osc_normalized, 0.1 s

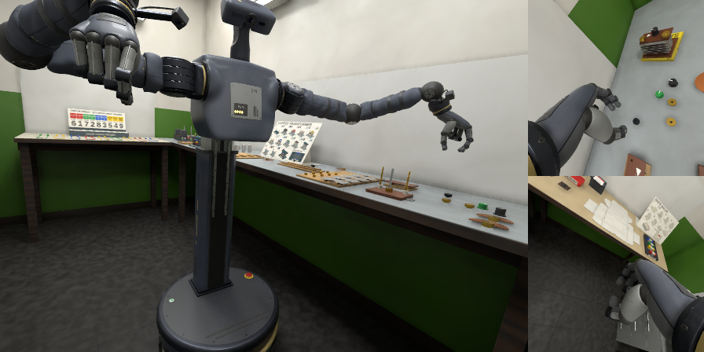R 456 -395 1038, 0 0 -100, 99 -14 0, 14, tips 18 26 106, 17 67 108, 7 43 74, -10 40 66, -22 39 59. L 525 656 1012, 0 0 -100, -72 -69 0, 39, tips 15 -20 124, 23 -73 125, 6 -74 125, -10 -40 66, -22 -39 59. Base. Camera 878 -430 1025, -80 56 -19, 56 83 8

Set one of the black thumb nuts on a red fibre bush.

[0.000, 0.000, 0.000, 0.000, 0.000, 0.000, 0.72, 0.000, 0.000, 0.000, 0.000, 0.000, 0.000, 0.000, 0.000, 0.000, 0.000, 0.000, 0.000, 0.000, 0.000, 0.000, 0.010, 0.047, -0.147, 0.003, -0.005, 0.029, 0.19, 0.000, 0.000, 0.000, 0.000, 0.000, 0.000, 0.000, 0.000, 0.000, 0.000, 0.000, 0.000, 0.000, 0.000, 0.000, 0.000, 0.000, 0.000]
